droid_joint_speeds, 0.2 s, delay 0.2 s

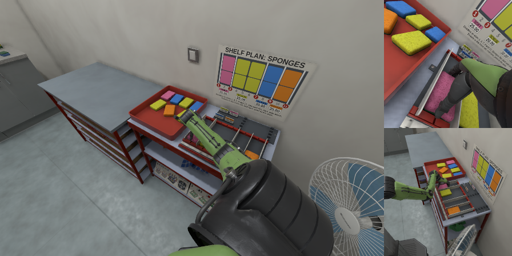R joints 21 36 65 -79 71, 494 -548 36, -2 4 -100, 13 -99 -4, 96, tips 15 -10 124, 21 102 126, 4 103 125, -12 98 121. Torso joints 814. Base. Head -49 46. Camera 103 -61 716, 46 -52 -72, -75 -66 0

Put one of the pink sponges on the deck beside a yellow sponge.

[0.02, -0.01, -0.03, 0.00, -0.02, 0.00, 0.001, -0.040, -0.019, -0.001, 0.039, -0.019, 0.000, 0.039, -0.013, 0.000, 0.059, -0.013, 0.000, 0.000, 0.000, 0.00, 0.00, 0.00]
